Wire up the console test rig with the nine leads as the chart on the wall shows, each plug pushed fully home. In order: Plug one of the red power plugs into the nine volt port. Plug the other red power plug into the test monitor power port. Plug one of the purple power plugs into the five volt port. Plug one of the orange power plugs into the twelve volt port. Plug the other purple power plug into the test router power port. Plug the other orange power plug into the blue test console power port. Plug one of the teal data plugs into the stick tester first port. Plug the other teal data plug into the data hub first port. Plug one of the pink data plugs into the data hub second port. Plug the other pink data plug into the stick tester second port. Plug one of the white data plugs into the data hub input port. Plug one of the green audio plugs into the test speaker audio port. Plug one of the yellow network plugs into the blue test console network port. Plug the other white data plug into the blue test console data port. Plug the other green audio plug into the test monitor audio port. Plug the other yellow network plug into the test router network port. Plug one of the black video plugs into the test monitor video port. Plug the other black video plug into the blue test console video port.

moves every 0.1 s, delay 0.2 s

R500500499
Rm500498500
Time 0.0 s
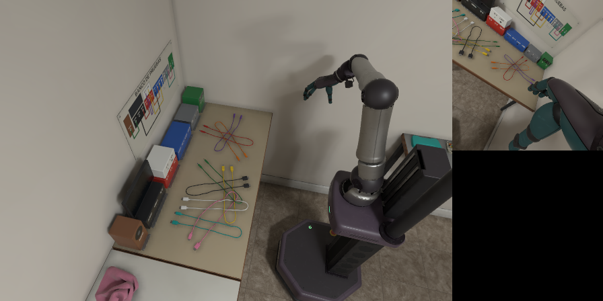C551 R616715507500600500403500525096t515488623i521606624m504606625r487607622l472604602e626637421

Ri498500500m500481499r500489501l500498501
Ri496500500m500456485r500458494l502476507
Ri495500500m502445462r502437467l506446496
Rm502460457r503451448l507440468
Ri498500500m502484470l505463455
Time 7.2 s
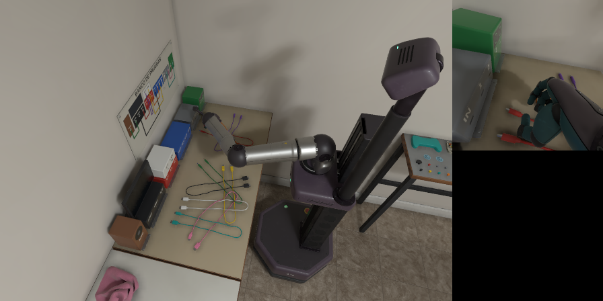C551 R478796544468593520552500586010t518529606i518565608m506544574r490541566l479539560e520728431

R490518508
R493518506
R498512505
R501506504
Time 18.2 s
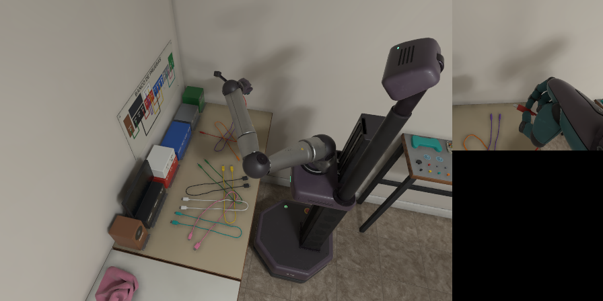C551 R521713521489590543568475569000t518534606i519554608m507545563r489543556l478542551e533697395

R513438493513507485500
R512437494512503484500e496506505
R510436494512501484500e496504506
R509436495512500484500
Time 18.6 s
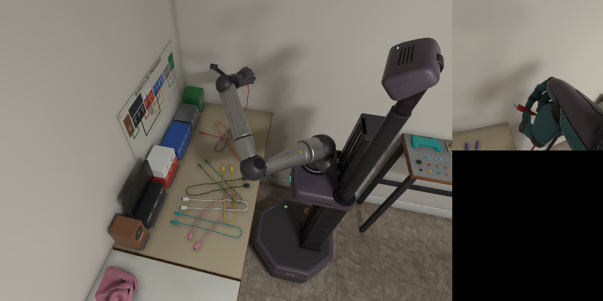C551 R526693518510583556570455555000t518534606i519554608m507545563r489543556l478542551e531701397

R508436496512500484500
R508435496512500484500
R507433497511500485500
R507431498508500489500
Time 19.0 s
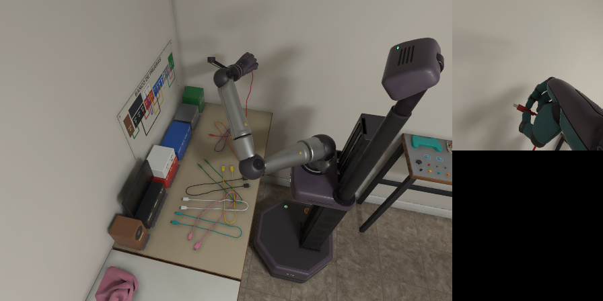C551 R530672517524571566561436547000t518534606i519554608m507545563r489543556l478542551e530701398

R505429499505500494500
R505429500
R504430501
R503432501
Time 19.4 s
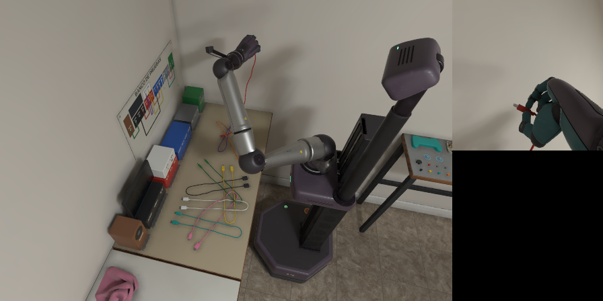C551 R532650516533561572551424540000t518534606i519554608m507545563r489543556l478542551e530695402

R502436501e515454525
R502442501e516457524
R503449501
R503465501
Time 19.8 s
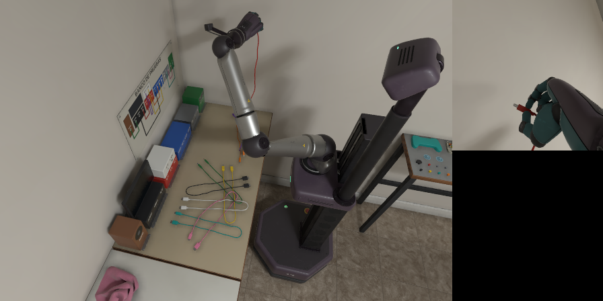C551 R532628516534560573551424540000t518534606i519554608m507545563r489543556l478542551e533681410

R502480501
hold
hold
R502500500
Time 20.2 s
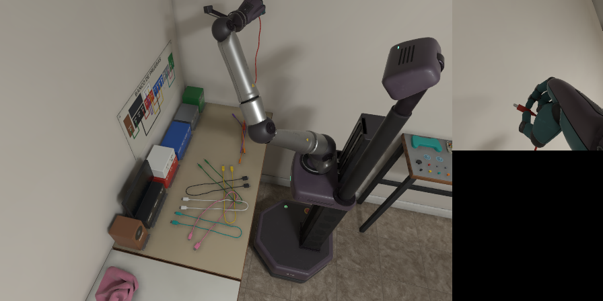C551 R532615516534560573551424540000t518534606i519554608m507545563r489543556l478542551e537671416

hold
hold
hold
hold
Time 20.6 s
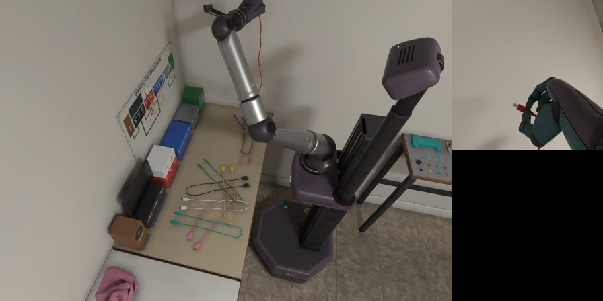C551 R532615516533560573551424540000t518534606i519554608m507545563r489543556l478542551e537671416

hold
R502500502
hold
hold
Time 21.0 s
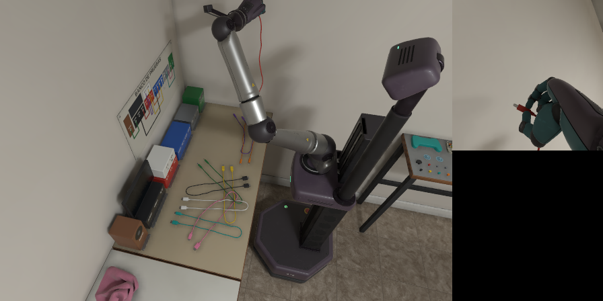C551 R532615515533560573551424539000t518534606i519554608m507545563r489543556l478542551e537671416

hold
R502500501
hold
hold
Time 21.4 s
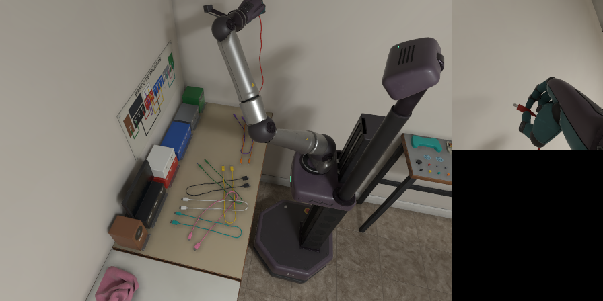C551 R532615516533560573551424539000t518534606i519554608m507545563r489543556l478542551e537671416

hold
hold
hold
hold
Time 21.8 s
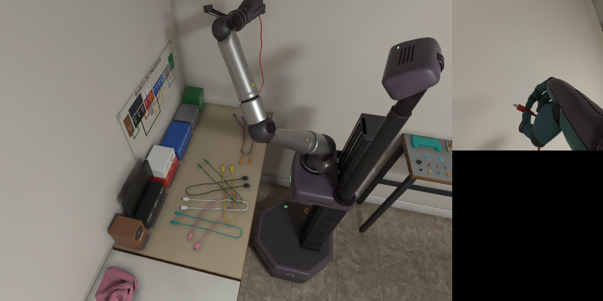C551 R532615516533560573551424539000t518534606i519554608m507545563r489543556l478542551e537671416

hold
hold
hold
hold
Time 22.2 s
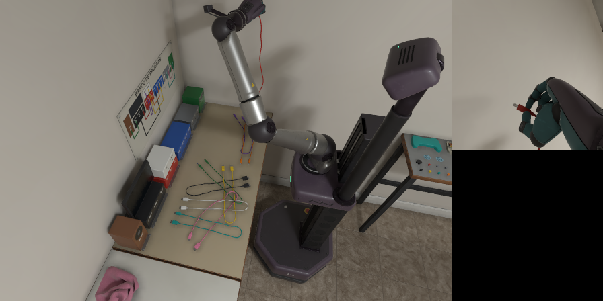C551 R532615516533560573551424539000t518534606i519554608m507545563r489543556l478542551e537671416

hold
hold
hold
hold
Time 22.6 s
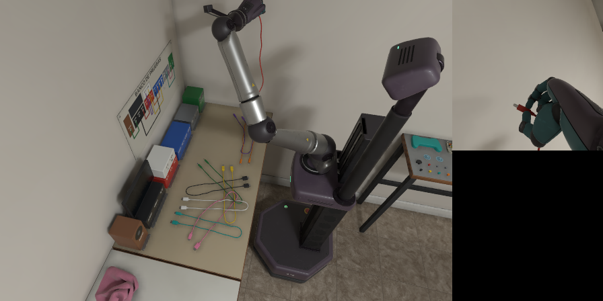C551 R532615516533560573551424539000t518534606i519554608m507545563r489543556l478542551e537671416

hold
hold
hold
hold
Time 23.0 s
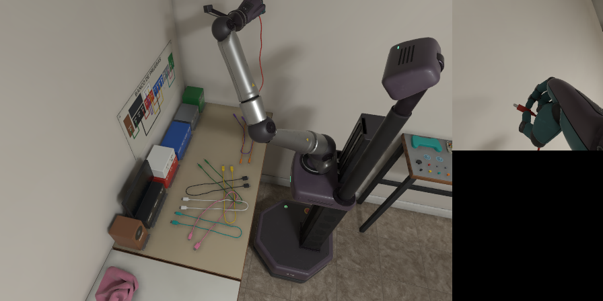C551 R532615516533560573551424539000t518534606i519554608m507545563r489543556l478542551e537671416

hold
hold
hold
hold
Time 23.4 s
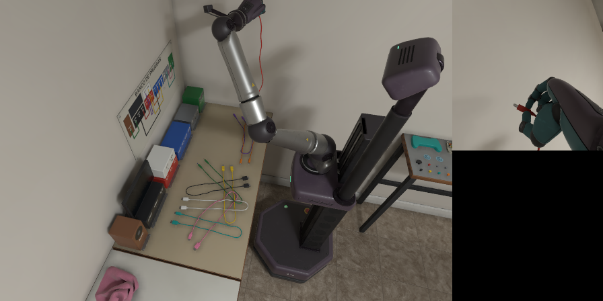C551 R532615516533560573551424539000t518534606i519554608m507545563r489543556l478542551e537671416

hold
hold
hold
hold
hold
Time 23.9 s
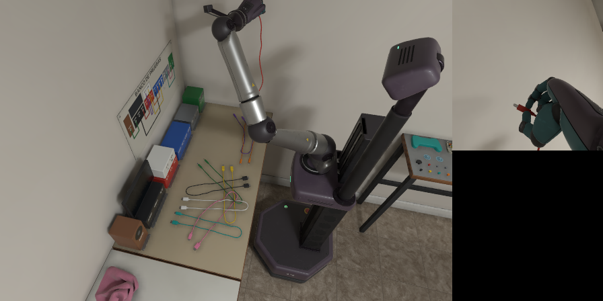C551 R532615516533560573551424539000t518534606i519554608m507545563r489543556l478542551e537671416

hold
hold
hold
hold
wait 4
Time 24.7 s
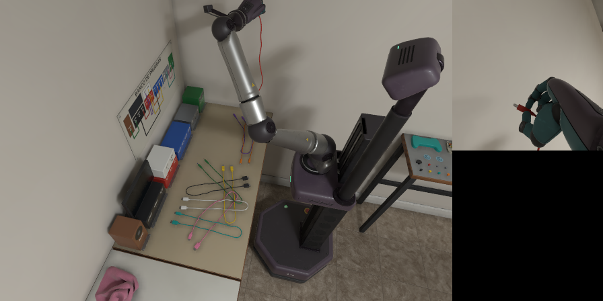C551 R532615516533560573551424539000t518534606i519554608m507545563r489543556l478542551e537671416

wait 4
R496501508500496500500
R489502516500492500500
R480503526500486500500
R474504533500481500500
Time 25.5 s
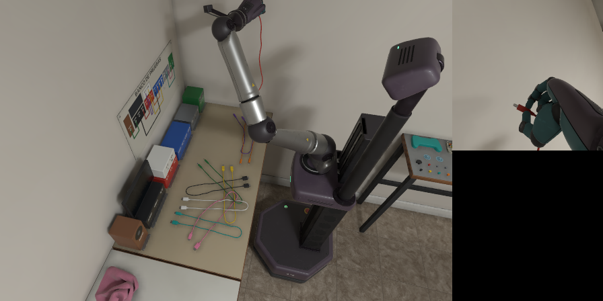C551 R532615516533560573551424540000t518534606i519554608m507545563r489543556l478542551e537671416

R471504536500478500500
R470505537500476500500
R472504534501475501500
R474503532501474501500
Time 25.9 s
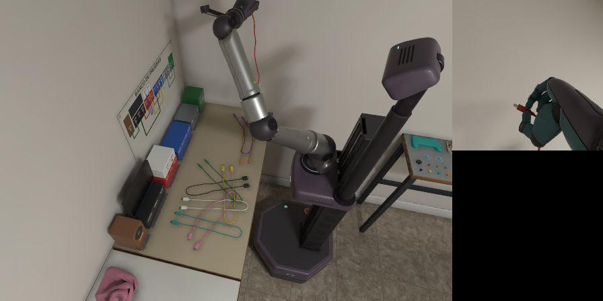C551 R523616525520560578543423548000t518534606i519554608m507545563r489543556l478542551e539669417

R477501528500474501500
R480500526500474500500
R482500524500474500500
R483500523501474501500
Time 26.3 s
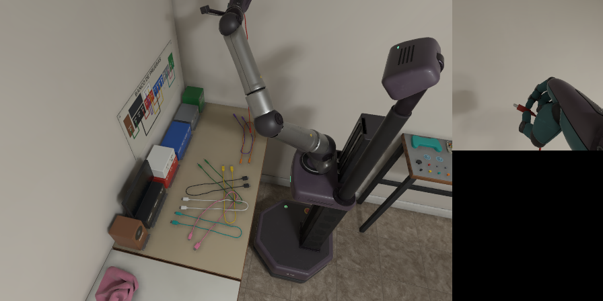C551 R513617536498560580528424558000t518534606i519554608m507545563r489543556l478542551e543663417

R483500522501474501500
R484501521500474501500
R486503519500475500500
R488505516500475500500
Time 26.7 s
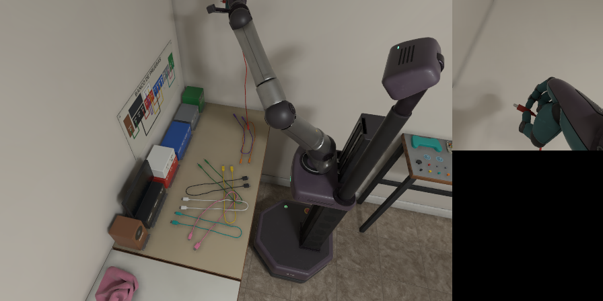C551 R506617543475560576511424564000t518534606i519554608m507545563r489543556l478542551e552654419

R491509513497474500500
R493512510493473500500
R496514505491473499500
R499515501490473498500
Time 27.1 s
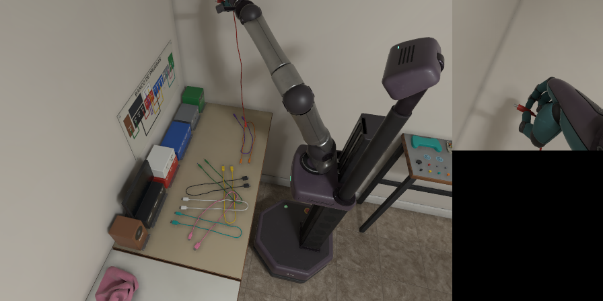C551 R500620548456561566493424565000t518534606i519554608m507545563r489543556l478542551e567643426

R500516497490472497500
R500517496490472496500
R500518496491472495500
R500520497491472495500
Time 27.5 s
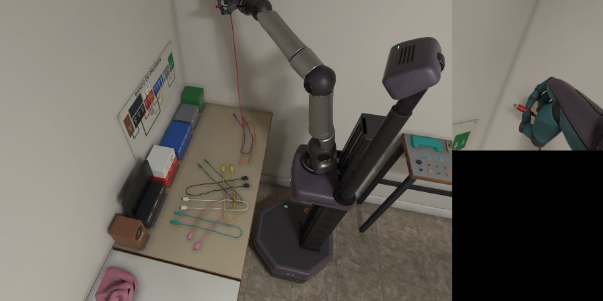C551 R498626549442568544472432568000t518534606i519554608m507545563r489543556l478542551e584636439

R500521498492472494500e487509533
R500522498492472493500
R500522497493472492500
R500523495493472492500
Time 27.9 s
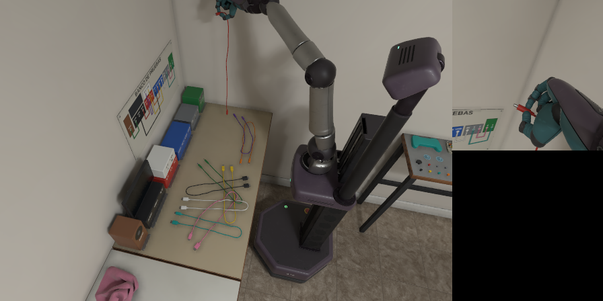C551 R497633547437575518448442562000t518534606i519554608m507545563r489543556l478542551e585636449

R499524491493472491500
R497526486493474490500
R495528478492481486500
R492530470490489482500
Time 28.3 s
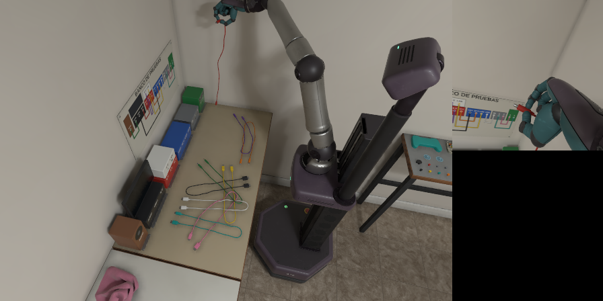C551 R497640545442581493426452547000t518534606i519554608m507545563r489543556l478542551e579641461

R489532460490495479500
R486534453489499477500
R485536450490500476500
R484537448490501477500
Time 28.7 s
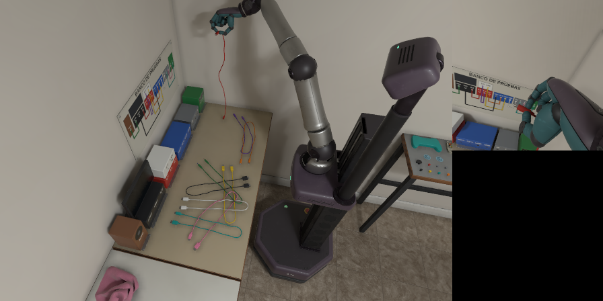C551 R495650537460588476412470537000t518534606i519554608m507545563r489543556l478542551e575644466

R484539447493505483500
R484541447496509491500e507485451
R486543446499513496500
R487545446500515499500
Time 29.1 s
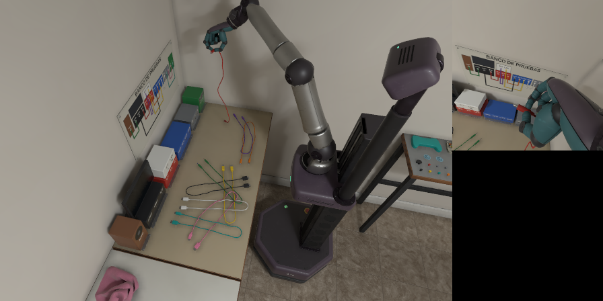C551 R490663520482593467409497540000t518534606i519554608m507545563r489543556l478542551e572643458

R486547447500515499500
R485548448500515500500
R485549449500515500500
R486550449501516500500
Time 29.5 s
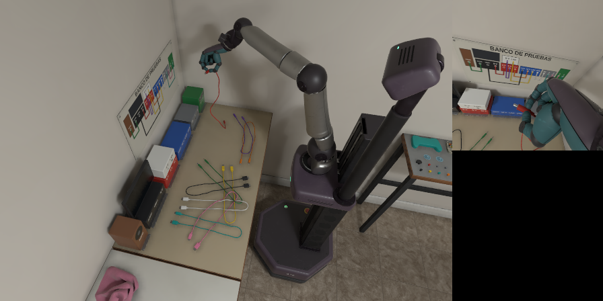C551 R485677503480593468416500554000t518534606i519554608m507545563r489543556l478542551e579637441

R486552450501516500500
R487553452501515500500
R487555454500515500500
R487557455500515500500
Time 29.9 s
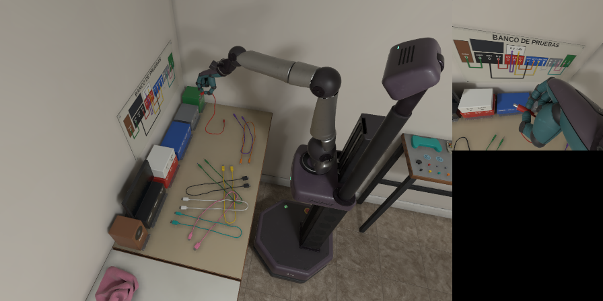C551 R480693486475593472427500568000t518534606i519554608m507545563r489543556l478542551e587635434

R487558456500516500500e478510464
R488559456500516500500e471515454
R489559457500516500500
R489560459500515501500
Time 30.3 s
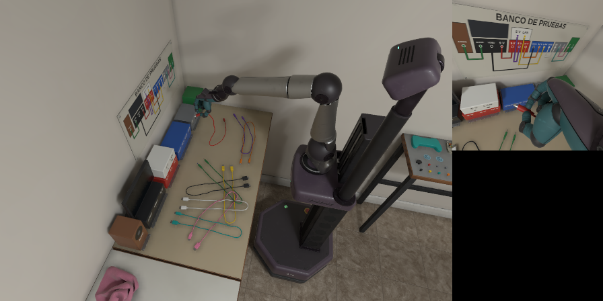C551 R475712472471593477439501579000t518534606i519554608m507545563r489543556l478542551e584636426

R490560462501515501500
R490561464501515500500
R491561466500514500500
R491562468500514500500
